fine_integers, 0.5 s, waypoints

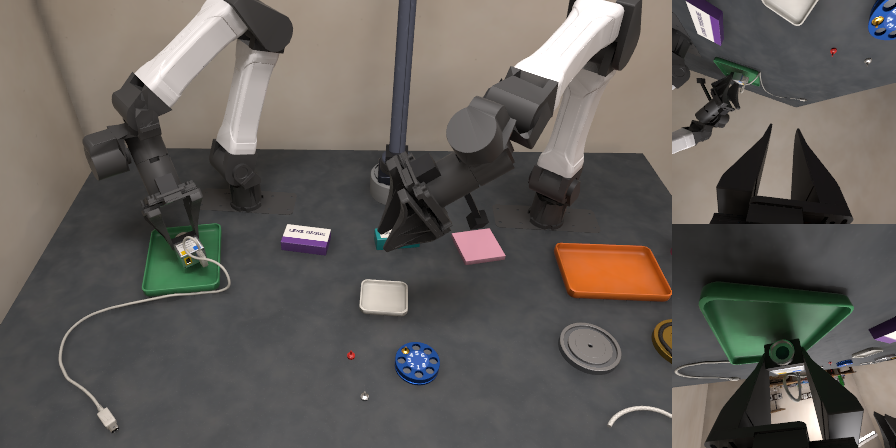R 225 -375 43, 48 40 -78, -60 80 4, 44. L 342 -14 187, 18 -82 -54, 96 28 -10, 30. Camera 918 -33 725, -74 -7 -67, -9 100 0
22549,-37547,4282,-7655,23678,3297,4351,34168,-1380,18667,13125,18534,-8277,3036

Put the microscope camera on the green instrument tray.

22222,-38092,2622,-7762,23633,2876,3350,34172,-1384,18673,13125,18531,-8277,3034
